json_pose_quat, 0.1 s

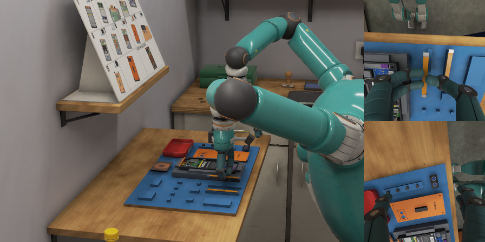R 386 -145 981, 0 0 -100, -99 17 0, 126, tips 0 -75 146, 12 74 147, -12 74 147. L 374 146 938, 0 -3 -100, 0 100 -3, 1, tips 0 10 129, 12 -8 131, -12 -8 131. Base. Camera 89 1681 1602, 24 -92 -30, -97 -25 -2
{"right": {"position": [0.386, -0.145, 0.981], "rotation": [0.001, 0.646, -0.764, 0.001], "gripper": 0.126, "thumb": [0.000, -0.075, 0.146], "index": [0.012, 0.074, 0.147], "middle": [-0.012, 0.074, 0.147]}, "left": {"position": [0.374, 0.146, 0.938], "rotation": [0.002, 0.002, 1.000, -0.013], "gripper": 0.001, "thumb": [0.000, 0.010, 0.129], "index": [0.012, -0.008, 0.131], "middle": [-0.012, -0.008, 0.131]}, "base": [0.000, 0.000, 0.000]}

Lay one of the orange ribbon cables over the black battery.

{"left": {"position": [0.392, 0.111, 0.956], "rotation": [0.000, 0.002, 1.000, -0.009], "gripper": 0.000, "thumb": [0.000, 0.009, 0.128], "index": [0.012, -0.007, 0.130], "middle": [-0.012, -0.007, 0.130]}}
